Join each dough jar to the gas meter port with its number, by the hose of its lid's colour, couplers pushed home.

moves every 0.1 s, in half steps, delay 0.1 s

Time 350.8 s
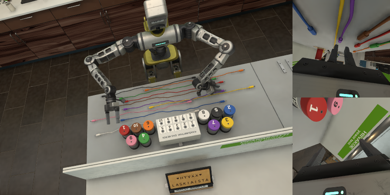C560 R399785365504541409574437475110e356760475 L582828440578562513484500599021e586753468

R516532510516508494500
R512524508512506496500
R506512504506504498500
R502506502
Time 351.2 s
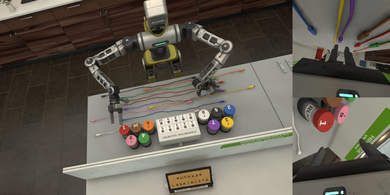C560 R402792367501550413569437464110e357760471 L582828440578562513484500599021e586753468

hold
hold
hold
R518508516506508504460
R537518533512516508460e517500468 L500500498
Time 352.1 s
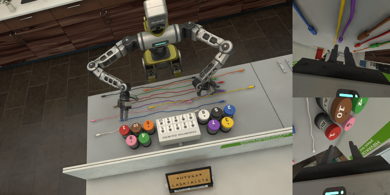C560 R414798378480559422567449445034e364762460 L582828440578562513484500599021e586753468

R584538578525538521500
R586538578525538521500e625502409
R590540579525536519500e640444416
R586534578523536521500
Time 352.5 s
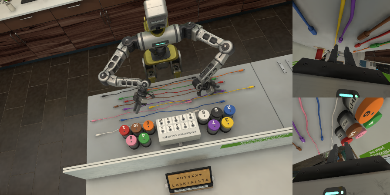C560 R431806394452566442554470421021e387765440 L582828440578562513484500599021e586753468

R580534578523538521500e661430456 Le500502500
R580542576523538519500e655458478
R568558566520532515500e634494494
R555574552516522510500e606518503
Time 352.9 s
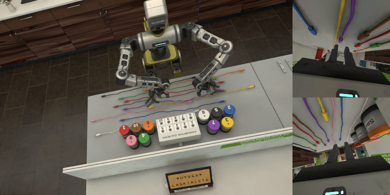C560 R449814411429564470533492406021e422751430 L582828440578562513484500599021e586753468

R529572529510512504500e572520506 Le496492498
R512558512e538520505
R504530502e510514500 Le502506502
R502508500500500500500
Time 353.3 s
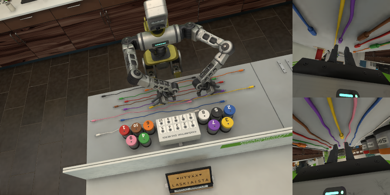C560 R457828419423561482522500403021e438756431 L582829440578562513484500599021e586753468

hold
hold
L512508498
L524518497
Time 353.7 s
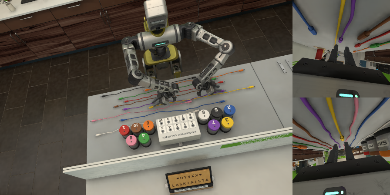C560 R457829418423561482522500402021e439756432 L582828440578562513484500599021e586753468

L530526497
L526526497500502500500
L518522498
L510516500
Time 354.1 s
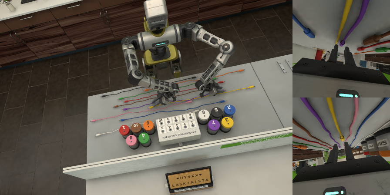C560 R457829419423561482522500403021e439756431 L587833439578562513484500599021e588755470

L506508502
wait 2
R500500500
L500502500500500500479
hold
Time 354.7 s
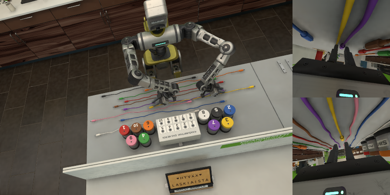C560 R457829419423561482522500403021e439756431 L589835439578562512485500599021e588756470

hold
hold
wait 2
L498482498
L496458496
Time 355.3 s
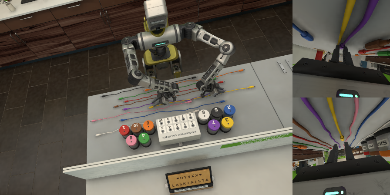C560 R457829419423561482522500403021e439756431 L589835439578562512485500599012e588756470

L492432492500502500500
L490416486
L493414468500504500500
L497428446500508500500e488462494
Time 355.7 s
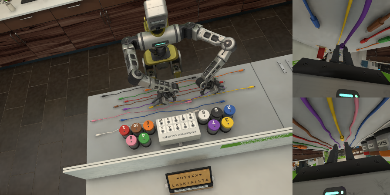C560 R457829419423561482522500403021e439756431 L587822437578562511486500599012e590749472

L504470424500512498500e473480475
L510516420500514498500
L515558460500512500500
L516582508
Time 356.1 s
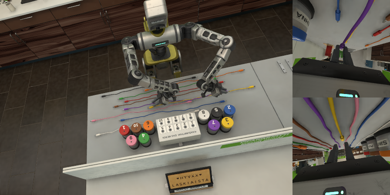C560 R457829419423561482522500403021e439756431 L588815423579561505493500600012e585745468

L513582530
L507568526
L504550514
L502532506
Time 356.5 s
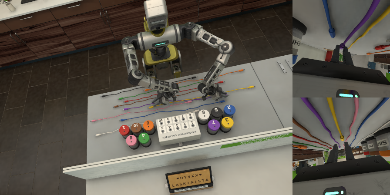C560 R457829419423561482522500403021e439756431 L591831426579562503496500600012e586754468

L500516502
hold
hold
L500500500500500500510
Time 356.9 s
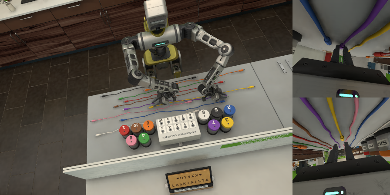C560 R457829419423561482522500403021e439756431 L591835427579562503496500600012e586756467

L500500500500500500509
hold
hold
L500496500
L500480500
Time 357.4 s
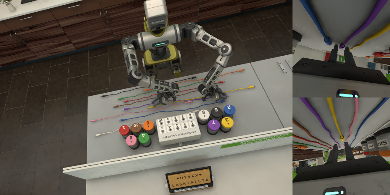C560 R457829419423561482522500403021e439756431 L591835427579562503496500600021e586756467

L506462502
L532452511500498500500
L559452522500496500500
R500500500500500498500 L581464530500494500500e548488559
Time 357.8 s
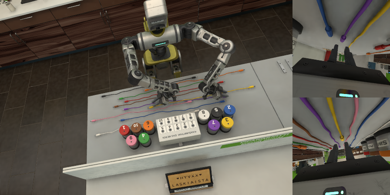C560 R457829418423561482522500403021e439756431 L593828428579562503496500600021e589752471

L593478535500492500500e552504571
L599498537500492500500e544518567
L599512537500492498500e536522563
L593522535500492498500e529528553
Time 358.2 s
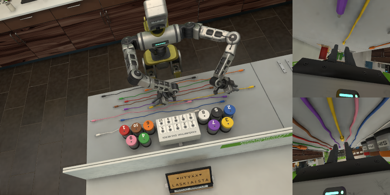C560 R457830419423562482522500403021e439756431 L613823435578562508490500600021e599752486

L583526530500494500500e521526543
L563524524500496500500e511516530
L544518515500496500500
R500500498 L522510507
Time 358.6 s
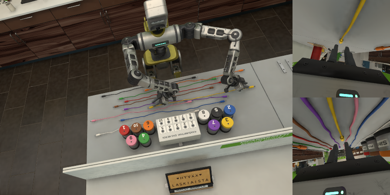C560 R457829419423562482522500403021e438756431 L631828442578562512485500599021e604757495

L506504502
L500500500
hold
R500502500 L502500498
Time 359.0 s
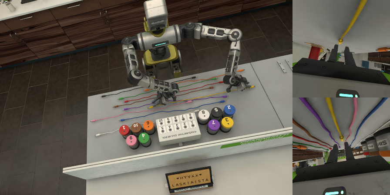C560 R457829418423562482522500403021e438756431 L634830443578562513484500599021e604758496

R490506494500504500500 L514506496
R480514489500506500500 L524514495500498500500
R476524489 L526522497
R480528491500502500500 L522528499500498500500
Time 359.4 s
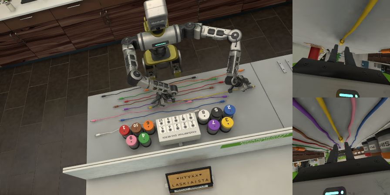C560 R454832417423562485520500402021e437757431 L637832442578562513483500599021e604758495

R486524494 L516524500
R492518498 L508518500
R496510500
L502502500
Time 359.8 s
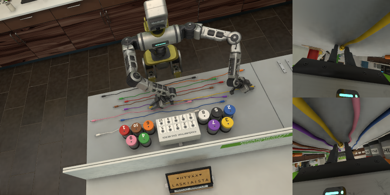C560 R451836416423562485519500402021e436760431 L640836443578561514483500598021e603760493

hold
hold
R500500500500500500479 L502502502500500500479
hold
hold
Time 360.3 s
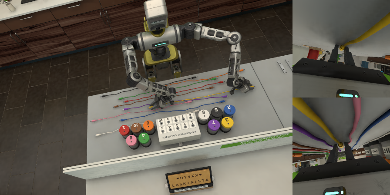C560 R451836416423562485519500402021e435761431 L640836443578561514483500599013e603760494

L500502500
hold
hold
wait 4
R506478500498502496500 L494480500496496504500
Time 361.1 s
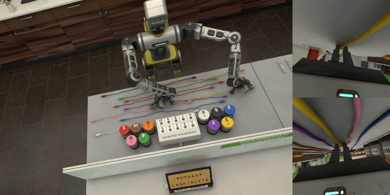C560 R451836416423562485519500402012e435761431 L640836443578561514483500598012e603760494

R510454498496506490500 L488456498492492508500
R514426496492512482500e470442497 L478426491486488514500e508488514
R516408492491516474500e468418501 L472408485479482519500e509466532
R516398484487522468500e458406509 L469400479473478523500e509460522
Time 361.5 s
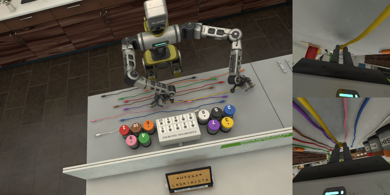C560 R453827416427567487514496401012e432754430 L638827442573566514477505597012e605758498

R513398478485526464500e444418514 L465400473471474525500
R511402472485526464500 L463402465471472527500
R507412470485526464500 L465406461469470529500
R505416468483526466500 L463408457467470529500
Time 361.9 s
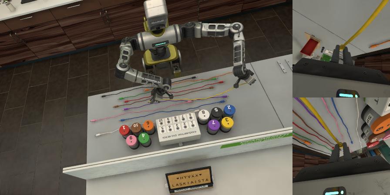C560 R456805411445583490494484401012e420736433 L630805436557582510457519588012e606750501

R505418466483524466500 L463410457469470529500
R505418462483526464500e453468521 L463412455469472527500
R503416456483528462500e457470523 L463416451469472527500
R503420448483528460500 L462422443467470527500
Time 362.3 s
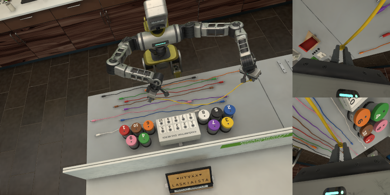C560 R458787404468594488469477408012e409728437 L622785426536593499434526571012e604745498

R504426440481528459500 L462430435467470529500
R500434430481528461500 L460438425467470529500e477472461
R498444422481528461500 L458448417469472529500e471472457
R496460410481528459500 L457460405469472527500
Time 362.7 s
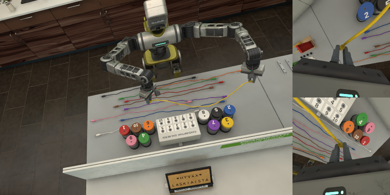C560 R458770391494598479444479420012e401726440 L614770412518597482415524547012e600740490

R495472398483526462500 L457472395467470527500
R495486394483524464500 L457486387467472527500
R501496396483522468500 L457496385469474525500
R521502403487518468500 L453502387473476523500
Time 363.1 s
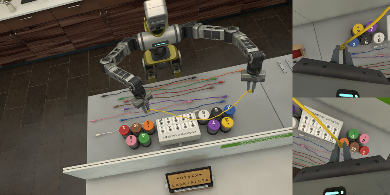C560 R458763369516593466424490436012e401730439 L604763390503592462403513522012e592737478

R546508413489514470500 L447508394475482521500
R579516448495504478500 L446516420482490513500
R606520489500494486500e571512482 L453518451490496508500
R620520517504488494500e574506488 L471514477
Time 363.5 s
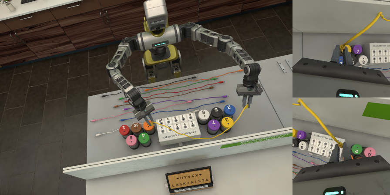C560 R467765352532585458417503444012e412736434 L593765368496584446400500508012e580740465

R615524529506486498500e572508492 L480512493498502502500
R603542533500486498500e544516493 L468540497496504500500
R587562532492488498500 L450572499494506500500e541536525
R555586528484492498500 L454594505492506498500e545542531
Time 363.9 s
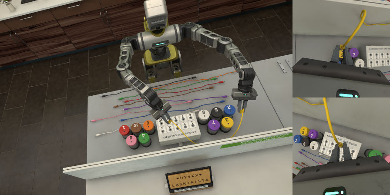C560 R491771357538585463423507436012e425738432 L587770365494583444400499508012e581743465

R525600523478498497500 L472604511490504500500
R510606514484500498500 L488608510
R504602508494498498500 L496600504496500500500
R500584502e494534498 L500582500
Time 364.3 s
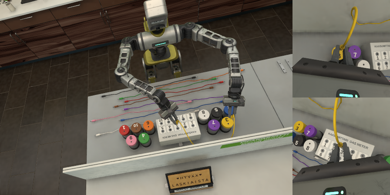C560 R499791362541579454425500434012e419746431 L579792366493579439401500511012e589753471

R498558500 L500558500
R500528502 L500528502
hold
hold
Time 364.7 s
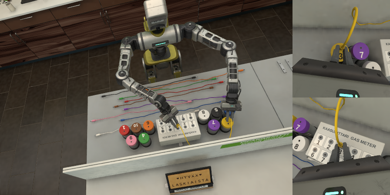C560 R499805363541579454426500433012e419752430 L579805366493579439401500511012e590759472

hold
R500506498 L500508498
R500516498 L500518498
R500520498 L500520498502500500500
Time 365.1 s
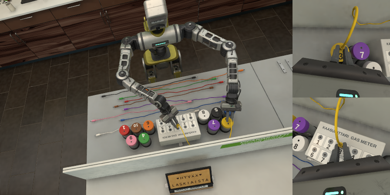C560 R499806363541579454426500433012e419753430 L579806366493579439401500511012e589759472

R500518498 L502518500
R498524498502500502500 L502524500504500500500
R494538498504502504500 L502538500506500500500
R494550496508502506500 L504550500510500498500
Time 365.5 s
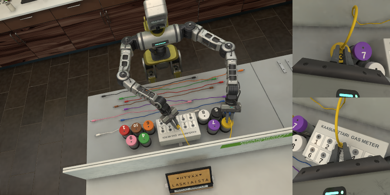C560 R500809362542578454426500433012e420755430 L579809366493579439401500511012e589761471

R492556494 L504556500512500498500
R492566494510500508500 L506566500514498498500
R490574494512500510500 L506574500516500498500
R490574494 L506574500
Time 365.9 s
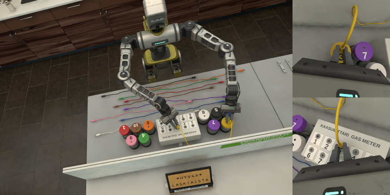C560 R500811362543578455426501433012e421757430 L579810366493579439401500510012e587762469

R490562494 L506564500514500498500
R492546496508502508500 L504546500510500498500e498502498
R496526498504502506500 L502528502506500498500
R498510500502502504500e494488500 L502510502502500498500
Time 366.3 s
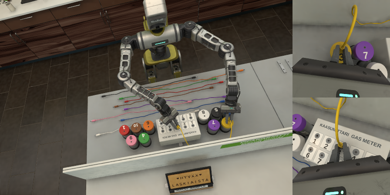C560 R500811362543578454426501433012e421758430 L579811366493579439401500511012e587762469

R498496502498502502500e494484500 L500496502500500500500
R498492502e496488500 L500492502
Re500492500
L500492502498500500500
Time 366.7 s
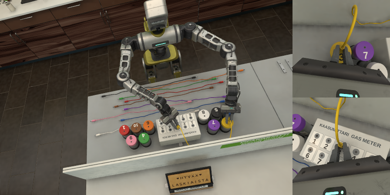C560 R500811362541578454425500433012e419755430 L579811366493579439401500511012e589761471

hold
hold
R498492502500500500510 L500492502498500500510
R498492502500500500509 L500492502498500500509
L500494504
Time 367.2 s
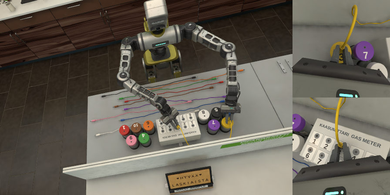C560 R500811362541578454425500433021e419755430 L579811365493579439401500511018e589761471

R500502500500500500500
R500500500 L500502502
R494482510 L500484512
R483460520500500502500 L501462526502500498500
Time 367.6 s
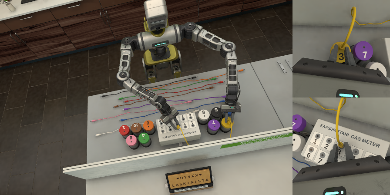C560 R499810363541578454425500433021e419755430 L579810366493578438401500511021e590761472

R471442535502496508500 L499442546506504494500
R461432551506492514500 L496432566512510490500
R452430563509488522500e460440515 L492432582518516485500e527454545
R448436569513486528500e467436519 L487436592523520477500
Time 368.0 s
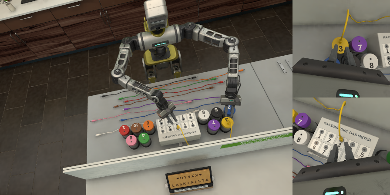C560 R493798370538581456427497431021e411747432 L579798375495581442401504514021e595755478

R442446568513484532500 L485446594527524473500
R436456564513484534500 L488458590531526471500
R433470552515484534500 L492476578533528471500
R433484542515484534500 L494492564533528469500
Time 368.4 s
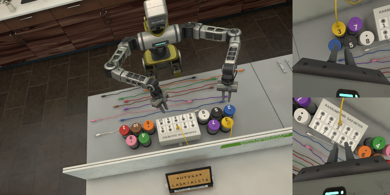C560 R481786384523591466437487423021e404735436 L576786395503591458407518532021e599746485

R431498530513484532500 L497508552533528469500
R431506524513484530500 L499518544533528469500
R431514518513486528500 L499524538533528469500
R432518514511486528500e488492508 L501526532533526469500e481488473
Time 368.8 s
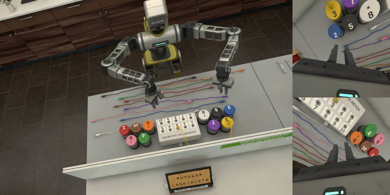C560 R466784391503597477451481415021e400732438 L576786407518596479422527556021e597743483

R426524510511486530500 L501528524529524473500e481490475
R420528510513486532500 L502524518523520477500
R406536509515482538500 L502516510512510486500
R396540509515480542500 L500506504504504496500
